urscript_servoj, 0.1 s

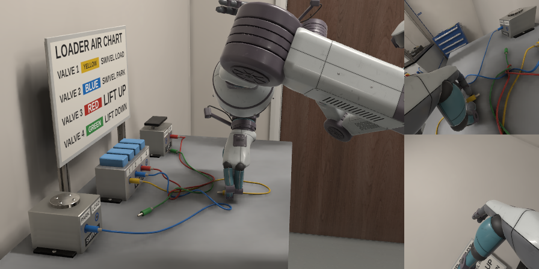R joints 72 57 3 140 30 -59 126, 653 -286 450, 71 70 13, 66 -71 23, 119, tips 21 -14 152, 30 130 154, 6 130 155. L joints 151 13 -118 109 -73 101 7, 622 19 1, 8 3 -100, 16 -99 -1, 9, tips 24 -37 134, 26 -79 135, 9 -54 93. Torso joints 274. Camera 485 1062 488, 19 -94 -30, -98 -20 0
servoj([1.2573, 0.9951, 0.0558, 2.4408, 0.5163, -1.0325, 2.2007]) # right
rq_move(0) # right
set_thumb([0.021, -0.014, 0.152]) # right
set_index([0.030, 0.130, 0.154]) # right
set_middle([0.006, 0.130, 0.155]) # right
servoj([2.6292, 0.2300, -2.0569, 1.9038, -1.2827, 1.7638, 0.1235]) # left
rq_move(237) # left
set_thumb([0.024, -0.037, 0.134]) # left
set_index([0.026, -0.079, 0.135]) # left
set_middle([0.009, -0.054, 0.093]) # left
set_torso([0.274])

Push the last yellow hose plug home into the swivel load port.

servoj([1.2578, 0.9946, 0.0546, 2.4402, 0.5156, -1.0320, 2.2004]) # right
servoj([2.6217, 0.2285, -2.0603, 1.9036, -1.2893, 1.7588, 0.1272]) # left
rq_move(236) # left
set_thumb([0.024, -0.037, 0.133]) # left
